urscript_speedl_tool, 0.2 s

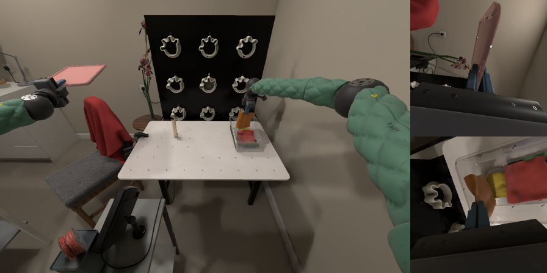R 290 481 930, 2 97 26, 2 26 -97, 2. L -636 207 677, -22 -11 97, 2 -99 -11, 6. Base. Head 2 36. Camera 644, 0 60 80, 100 0 0

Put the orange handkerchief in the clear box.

speedl(in_tool([0.000, 0.124, 0.040, 0.20, 0.01, 0.00]), a=5) # right
rq_move(253) # right
speedl(in_tool([0.000, 0.000, 0.000, 0.00, 0.00, 0.00]), a=5) # left
rq_move(244) # left
set_base([0.000, 0.000, 0.00])
set_head([0.00, 0.00])
